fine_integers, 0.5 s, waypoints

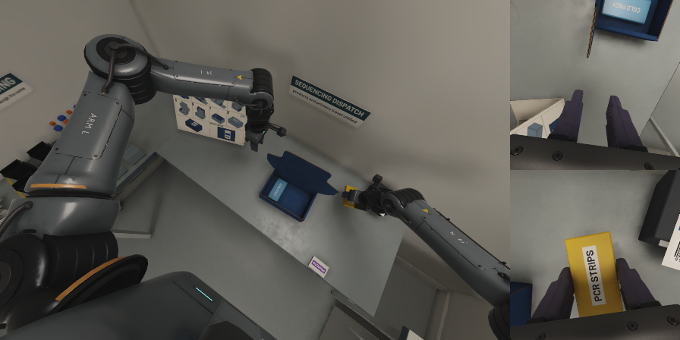R 599 -247 903, 31 8 -95, 25 -97 0, 55. L 529 216 1053, 0 0 -100, -100 -1 0, 32. Base. Camera 209 30 1664, 33 20 -92, 53 -85 0
59851,-24663,90325,-30409,-3861,-4919,5497,52892,21637,105256,22355,-22040,-27,3238,0,0,0

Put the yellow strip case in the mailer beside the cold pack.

48310,-22156,92357,-30740,-2158,-4912,5230,52861,21622,105242,22382,-22024,-31,3238,6,0,-1
